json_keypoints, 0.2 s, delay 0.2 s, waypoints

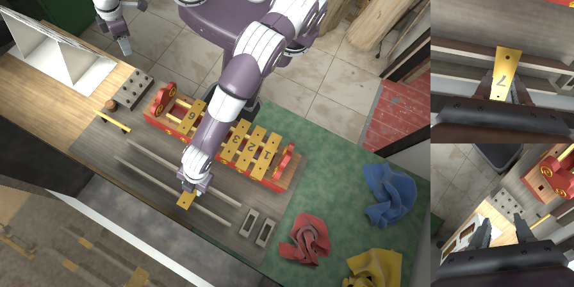R 340 -267 1016, -1 0 -100, 56 83 0, 50. L 599 146 875, 15 0 -99, -1 100 -1, 40. Base. Camera 716 249 1675, -33 -14 -93, -50 87 5
{"right": {"points": [340.9, -267.1, 1136.1, 320.4, -295.5, 1016.2, 359.5, -237.9, 1016.1]}, "left": {"points": [580.5, 146.5, 993.6, 598.7, 175.8, 874.9, 599.1, 116.2, 875.2]}, "base": [0.0, 0.0, 0.000]}

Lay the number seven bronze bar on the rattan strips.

{"right": {"points": [340.0, -267.8, 1136.2, 319.6, -296.2, 1016.2, 358.7, -238.6, 1016.2]}, "left": {"points": [564.9, 139.5, 1036.1, 582.2, 150.0, 917.4, 582.3, 128.8, 917.4]}, "base": [-0.2, -0.3, 0.000]}
